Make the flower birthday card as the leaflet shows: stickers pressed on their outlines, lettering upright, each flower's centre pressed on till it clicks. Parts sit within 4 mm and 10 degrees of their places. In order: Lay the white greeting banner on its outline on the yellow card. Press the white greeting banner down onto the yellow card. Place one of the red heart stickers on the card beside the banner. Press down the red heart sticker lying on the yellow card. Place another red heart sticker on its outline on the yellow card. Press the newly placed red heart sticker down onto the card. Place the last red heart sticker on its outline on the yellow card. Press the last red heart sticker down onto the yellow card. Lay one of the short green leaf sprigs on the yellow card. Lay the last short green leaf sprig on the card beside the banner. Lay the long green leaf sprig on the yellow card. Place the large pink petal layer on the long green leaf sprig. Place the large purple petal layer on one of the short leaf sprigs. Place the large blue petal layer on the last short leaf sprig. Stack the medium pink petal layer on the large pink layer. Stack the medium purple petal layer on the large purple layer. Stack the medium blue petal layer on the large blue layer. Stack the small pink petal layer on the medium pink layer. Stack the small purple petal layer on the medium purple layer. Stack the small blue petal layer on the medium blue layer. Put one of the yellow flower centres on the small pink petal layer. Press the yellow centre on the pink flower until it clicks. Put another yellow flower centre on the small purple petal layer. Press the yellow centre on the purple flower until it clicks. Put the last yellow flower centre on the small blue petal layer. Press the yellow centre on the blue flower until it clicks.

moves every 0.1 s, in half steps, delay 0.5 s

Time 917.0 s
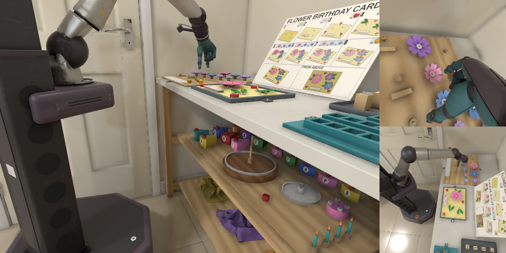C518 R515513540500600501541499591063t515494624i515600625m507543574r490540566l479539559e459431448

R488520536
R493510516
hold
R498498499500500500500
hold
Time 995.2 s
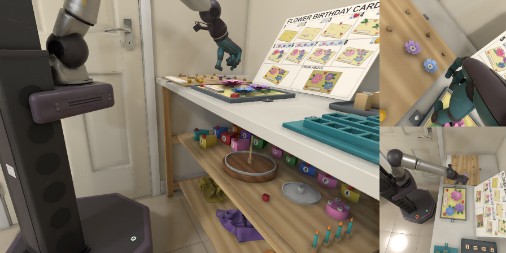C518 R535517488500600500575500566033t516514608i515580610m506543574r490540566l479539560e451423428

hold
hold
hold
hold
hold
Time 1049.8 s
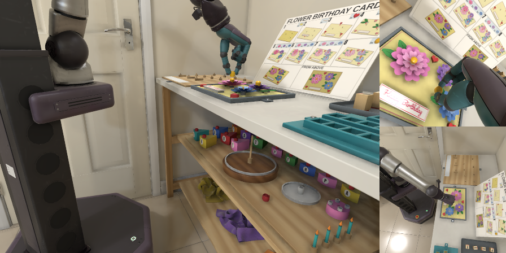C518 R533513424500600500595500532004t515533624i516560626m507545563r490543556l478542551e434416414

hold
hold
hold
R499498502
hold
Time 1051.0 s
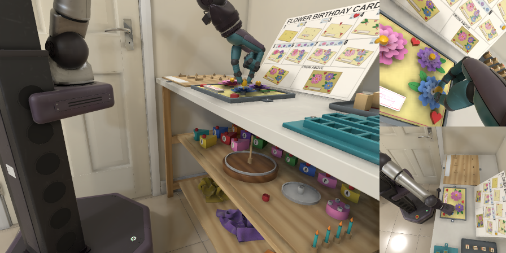C518 R537517412500600500597500526004t515533624i516560626m507545563r490543556l478542551e438418410

hold
hold
hold
hold
R497500501
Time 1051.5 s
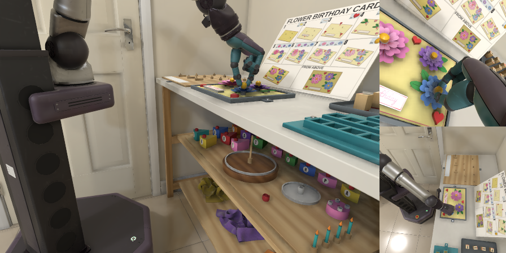C518 R537519413500600500597500526004t515533624i516560626m507545563r490543556l478542551e438419410

hold
R497498501
hold
hold
Rt501504499i501495499
Rt500501500i500499500
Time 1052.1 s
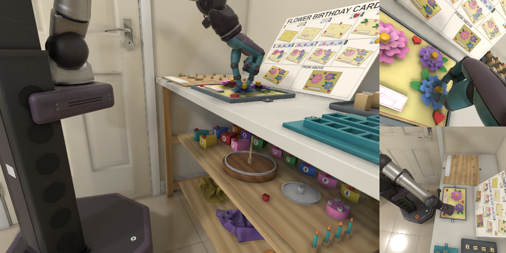C518 R537520413500600500597500526004t515533624i516560626m507545563r490543556l478542551e438419410

Rt500498500i500502500
Rt500496500i499504500
Rt500492500i499509500m500500502r500499502l500499501
Rm500497504r500498506l501497503
Ri500504500m500500505r500499505l500499504
Rm500500504r500499503l500499503
Rm500500507r500500502l500501504
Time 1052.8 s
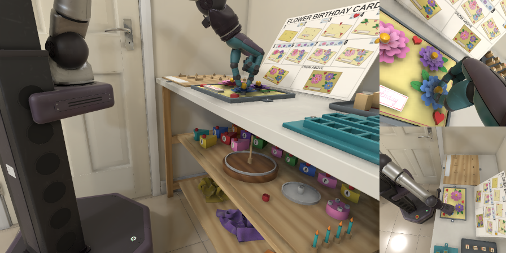C518 R537520413500600500597500526008t515531624i515563626m507545563r490543556l478542551e438419410

Rr500500502l501499504
Rm499500505r500500502l501499504
R497496501r500500502
R497492501r500500502
R497488501r500500502
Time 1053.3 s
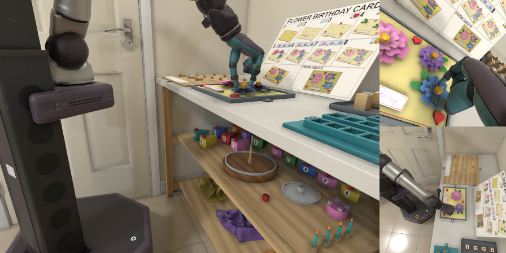C518 R537520413500600500597500526018t515524625i515570626m507544569r490541561l478540555e438419410

R496482500
R490478498r500500501
R479478493
R467484490
R465494489
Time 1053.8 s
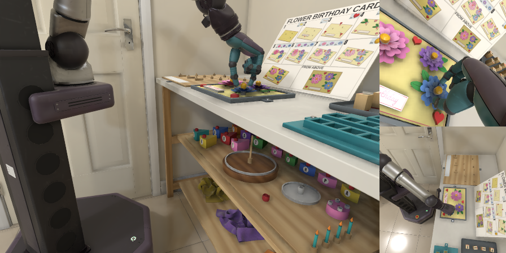C518 R537519413500600500597500526018t515524625i515570626m506543574r490541565l479539559e438419410

R473502492
R484506497
R492508499
R498510499
R500512500
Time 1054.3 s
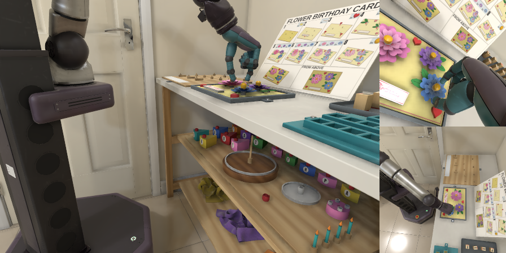C518 R533515411500600500597500526018t515524625i515570626m506543574r490541565l479539559e433416411

R498516499
R498520499i500501500
R496524498
R498526499
R496528500
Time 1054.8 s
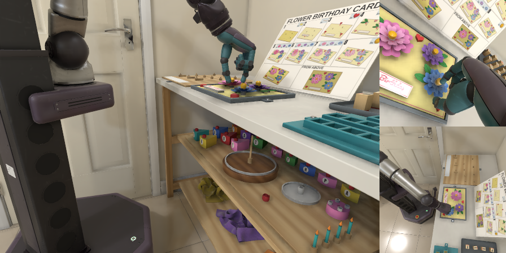C518 R531516411501600500597499526017t515524625i515569626m506543574r490541565l479539559e432416411

Ri499504501
R494522499i499506501
R494512499i498506502
R494502499i498507502
R496492500
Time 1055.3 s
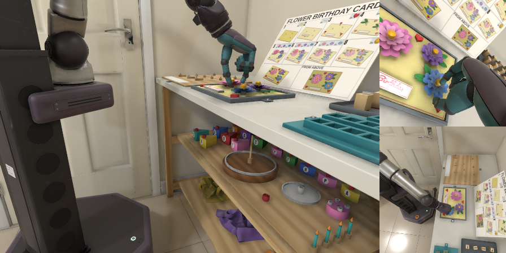C518 R532517411502600500597498526016t515524625i516566624m506543574r490541565l479539559e433417409

R498486499
R500482500i499505501
R500482500i500499500
Ri501497500
Ri501496499
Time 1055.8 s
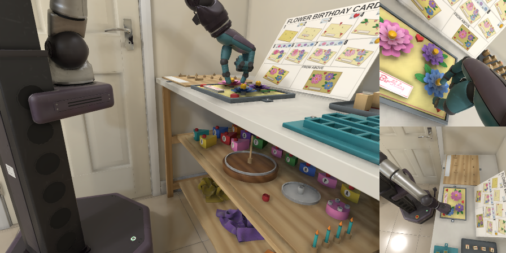C518 R531517411501600500597499526017t515524625i515569625m506544574r490541565l479539559e432416410

hold
hold
hold
R488482497t500494500i500506500
R478464490500498500500t500485500i500515500
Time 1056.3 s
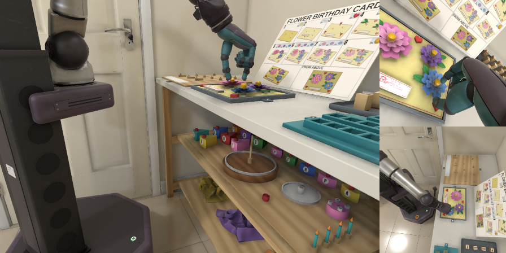C518 R531514411500600500597500526018t515524625i515570625m506544574r490541565l479539559e431416412

R464450482500496500500
R453446477500494500500e450480528
R445434471e445478541
R438422468500494500500e440478552
R434414467502494501500e437482553
R431412468502492501500e441486549
R435416469
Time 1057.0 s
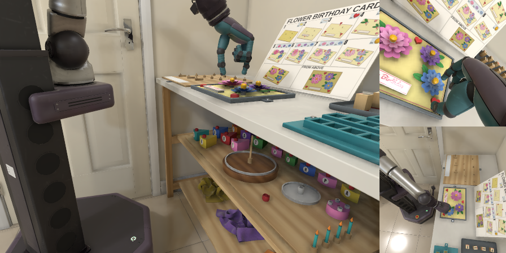C518 R527508409500600500596500527038t515511625i515583625m506544574r490541565l479539559e425413414

R443424471500494500500
R454440475
R464454482499496502500
R478472490
hold
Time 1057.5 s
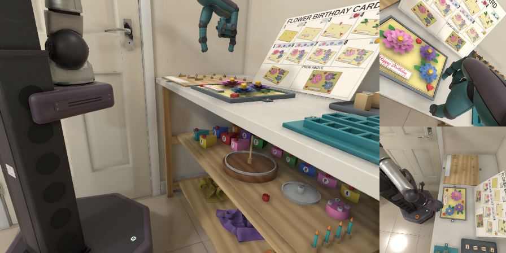C518 R514492402500600500595500532040t515509625i515584625m506544574r490541565l479539559e412409425

hold
hold
hold
hold
hold
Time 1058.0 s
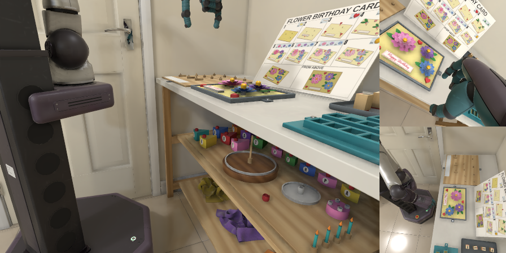C518 R505481398500600500594500535040t515509625i515584625m506544574r490541565l479539559e406409429

R501502498
hold
hold
hold
hold
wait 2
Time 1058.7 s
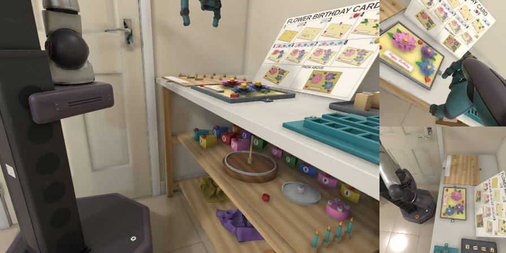C518 R505481398500600500594500535040t515509625i515584625m506544574r490541565l479539559e407409429

hold
hold
hold
hold
hold
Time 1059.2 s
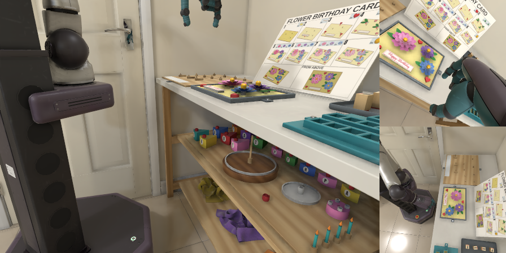C518 R505481398500600500594500534040t515509625i515584625m506544574r490541565l479539559e407409429

hold
hold
hold
hold
hold
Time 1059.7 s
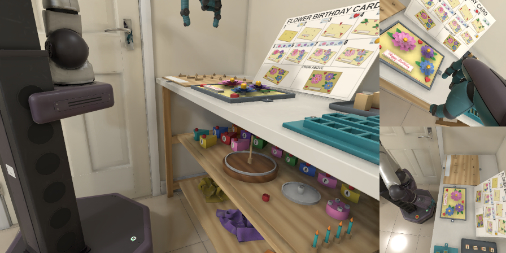C518 R505481398500600500594500534040t515509625i515584625m506544574r490541565l479539559e407409429

done
